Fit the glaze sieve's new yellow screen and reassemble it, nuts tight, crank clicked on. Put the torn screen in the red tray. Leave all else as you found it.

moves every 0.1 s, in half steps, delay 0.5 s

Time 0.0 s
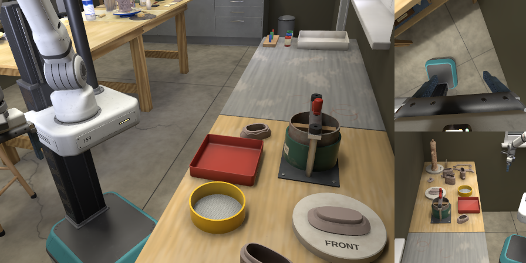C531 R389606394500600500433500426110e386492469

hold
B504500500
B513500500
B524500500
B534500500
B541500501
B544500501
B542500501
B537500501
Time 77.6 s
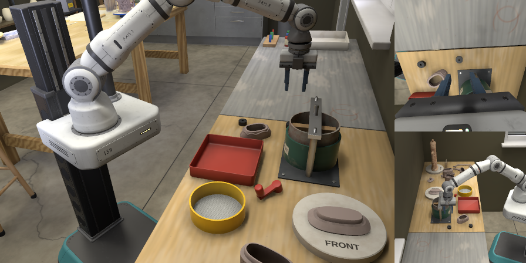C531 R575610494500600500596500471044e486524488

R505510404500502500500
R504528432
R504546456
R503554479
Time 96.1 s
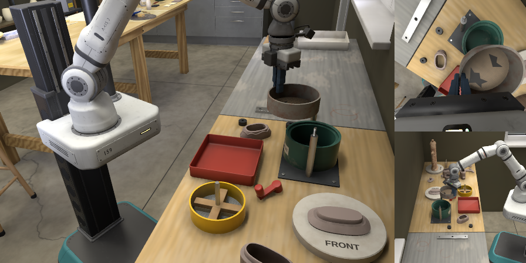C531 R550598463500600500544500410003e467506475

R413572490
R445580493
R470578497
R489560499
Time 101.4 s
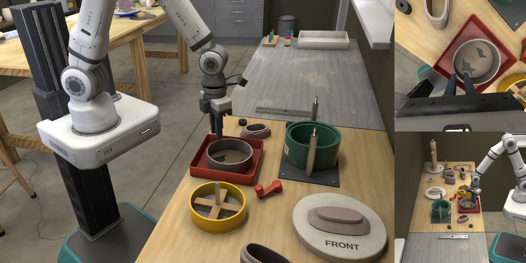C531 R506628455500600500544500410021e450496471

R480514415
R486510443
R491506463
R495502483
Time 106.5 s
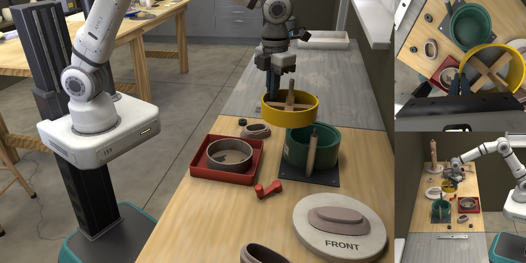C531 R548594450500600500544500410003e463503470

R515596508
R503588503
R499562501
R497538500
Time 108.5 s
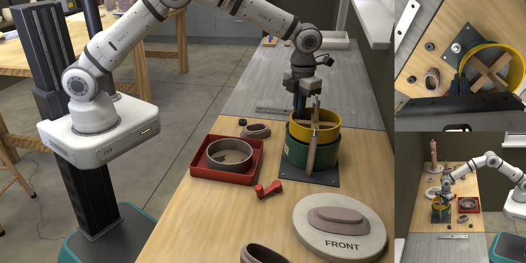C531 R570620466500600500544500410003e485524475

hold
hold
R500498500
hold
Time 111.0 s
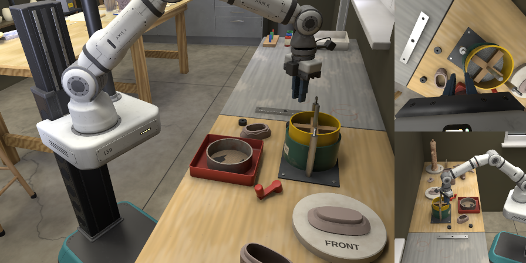C531 R571609473500600500536500407020e483520478

R513572610501542499500
R511568603501540499500
R511558590501536499500
R508546571501528499500
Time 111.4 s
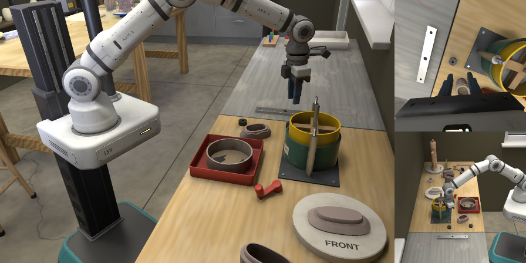C531 R574621494500600499509499400038e487525487

R505530547501518499500
R503516527500510500500
R502506511
hold
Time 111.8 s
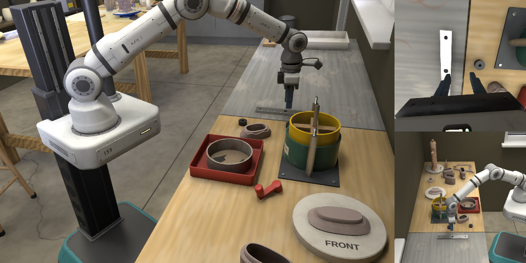C531 R576636516500600499479499402045e493536499

hold
hold
hold
hold
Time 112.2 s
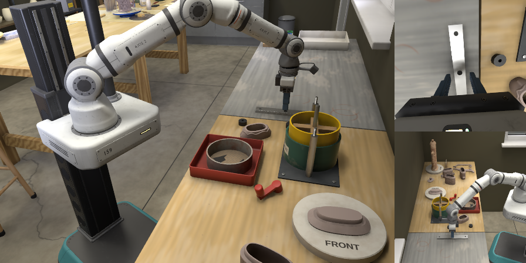C531 R577642525500600499467499405045e495543505

hold
R500506500
R501516499
R500526497
R500528497
R500524500
R501518501501500499477
hold
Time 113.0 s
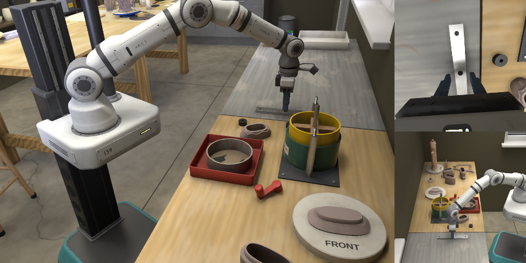C531 R577643525500600499468499405045e495543505

hold
hold
hold
hold
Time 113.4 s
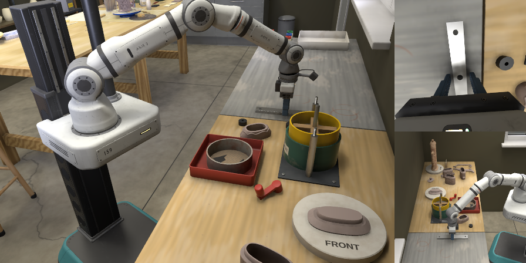C531 R577648525500600499468499405045e497546505

hold
R500488500
R499472499
R499442499
R499418496500498500500
R501396486500490500500
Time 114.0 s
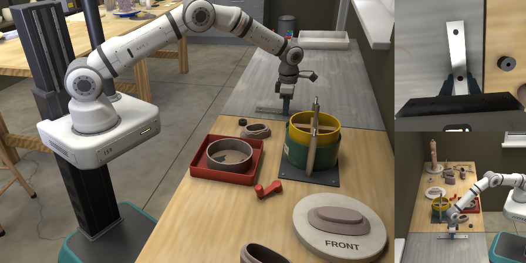C531 R577649525500600500468500405032e497547505

R500388470499482501500
R500390443500466500500
R499404418500452500500
R500424395500438500500
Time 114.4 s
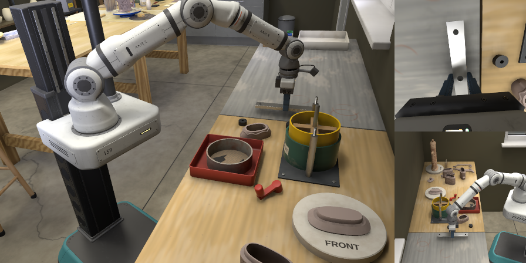C531 R577641525500600500468500405032e495544505

R501442384499430501500
R501452378499426501500
R500454377499426501500
R500454377500426500500
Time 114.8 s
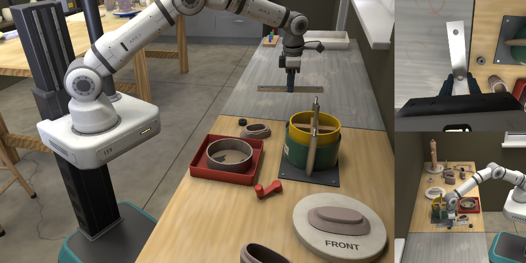C531 R577619516501600500486500401032e491533501

R501456378499426499500
R501456378499426499500
R499458385497430500500
R501468402499440501500
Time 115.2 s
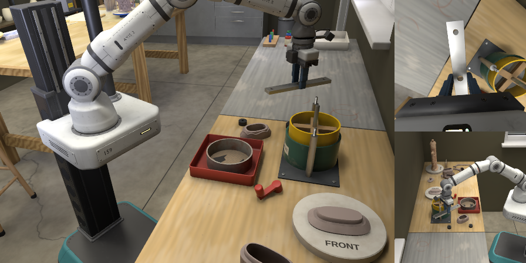C531 R578607492500600500536500407032e487526489

R501484424500452500500
R500508446500466500500
R499530466500478500500
R501536486
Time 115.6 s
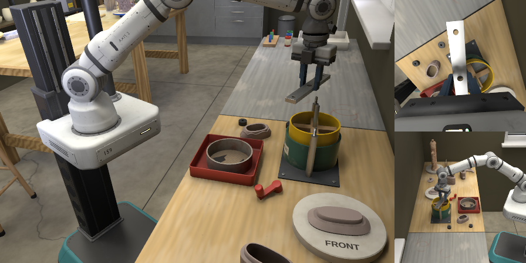C531 R578598466500600500578500438032e486524477

R499528496499496499500
R497514500
R499502501500500500500
hold
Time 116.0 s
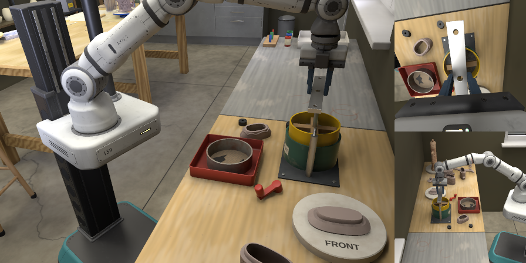C531 R578597452500600500594500465032e487526469

hold
hold
hold
hold
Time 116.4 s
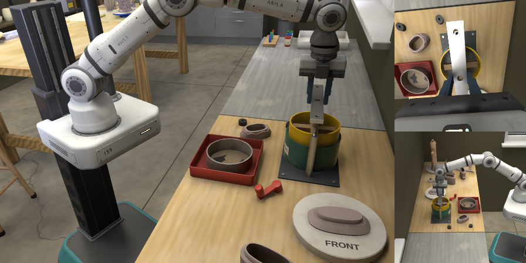C531 R578602450500600500595500468032e487527468

R500500500
hold
R500504500
R500508500
R497510500
R497510500
R499510501
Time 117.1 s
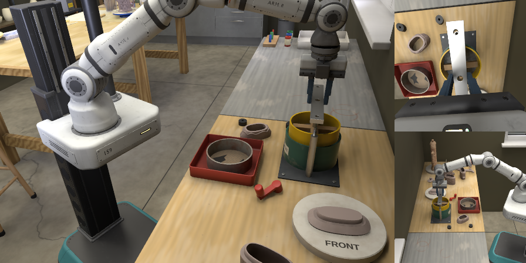C531 R578602450500600500595500468032e487528468

R501510501
R501510501
R500508500
R500508500
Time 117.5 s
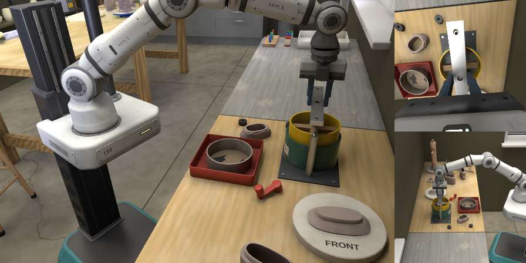C531 R578604450500600500595500468032e488528468

R500510500
R499510501
R499508501
R499508501
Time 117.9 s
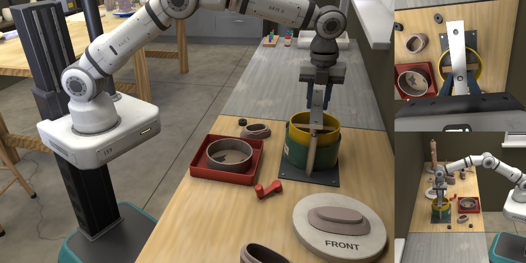C531 R578607451500600500595500468032e488529468

R500510500
R500510500
R500510500
R499510499
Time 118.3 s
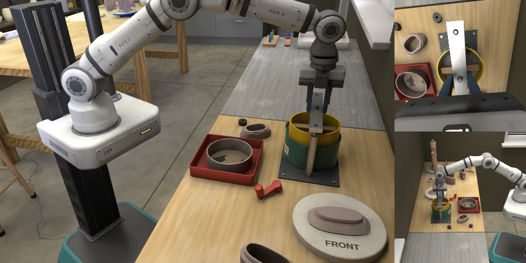C531 R578609451500600500595500468032e489530468

R499510499
R500510500
R499508501
hold
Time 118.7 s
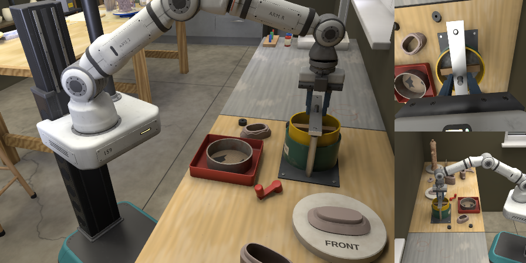C531 R578611451500600500595500468032e489530468

hold
R500498500
hold
hold
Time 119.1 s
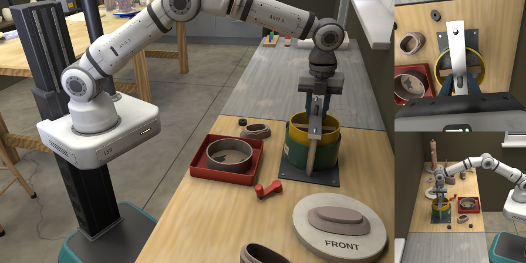C531 R578614451500600500595500468032e489531467

hold
R500500500500500500512
hold
hold
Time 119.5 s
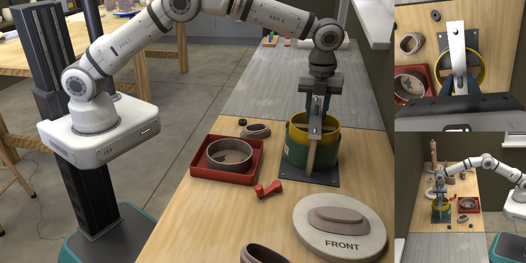C531 R578614450500600500595500468032e489531467

hold
hold
R499494501
R499484501
R498464504
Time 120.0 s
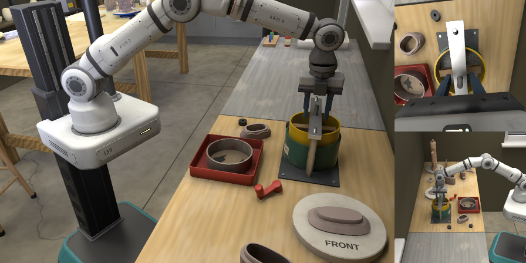C531 R578614450500600501595500468044e490531467

R498446507
R497438521
R496442541499498501503
R497464565
R497488586500498500500
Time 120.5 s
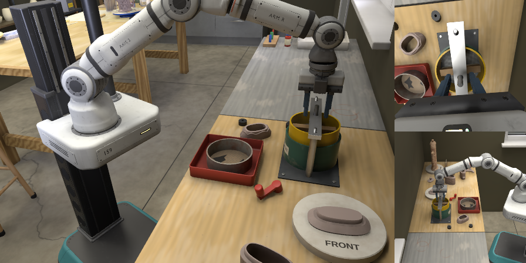C531 R578612451500600500595500468044e489530467

R493510603500498500500
R492520614
R492534614500498500500
R494550607501496499500
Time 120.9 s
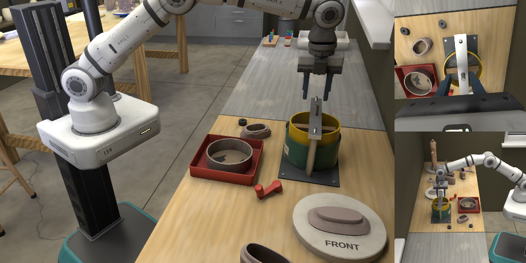C531 R578600457500600500595500469044e487527470

R495572590
R496590573
R497604548
R499610525
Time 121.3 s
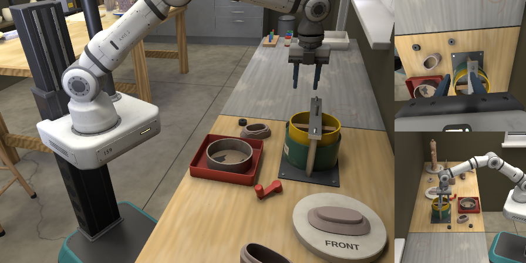C531 R576602478500600499595500470047e485523480

R500602508
R500586503
R500560500
R500538500
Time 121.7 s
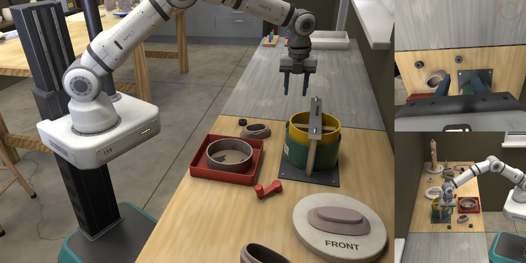C531 R575618496500600500596500471047e487526489

R500518500
hold
hold
hold
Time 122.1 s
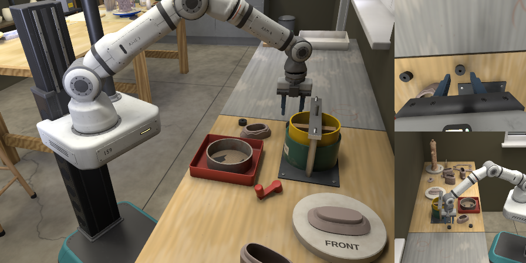C531 R575638498500600500596500471047e493534491

hold
hold
hold
R500502500500492500500
R500504500499484501500
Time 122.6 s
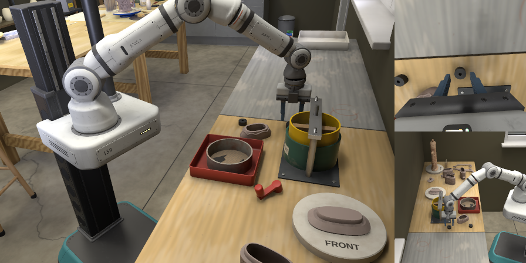C531 R575642498500600500596500471047e494537491

R500508500499472501500
R500512500500466500500
R499518499500470500500
R499522499500482500500
R500522500500492500500
R500518500500498500474
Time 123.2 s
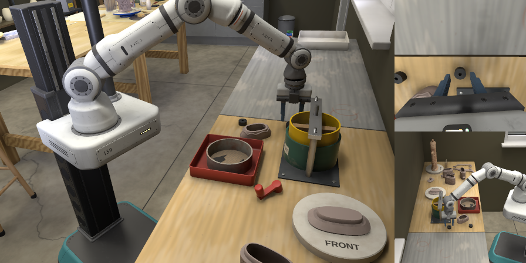C531 R575643498500600500598500479047e495537491

hold
hold
hold
hold
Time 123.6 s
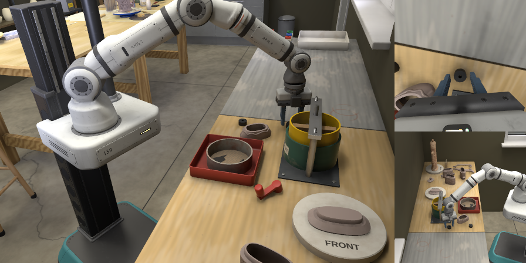C531 R575647498500600500600500497047e495539491

hold
hold
R500488500
R500472500
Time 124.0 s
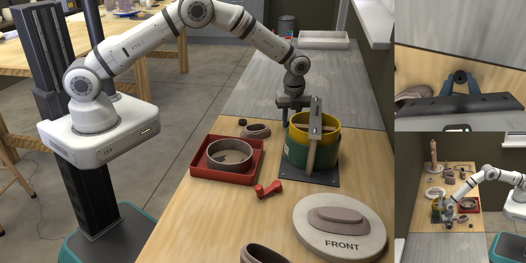C531 R575648498500600500600500497031e496540491

R499446501
R497424500500498500500
R502400496500492500500
R505386488500484500500
R513380472500466500500
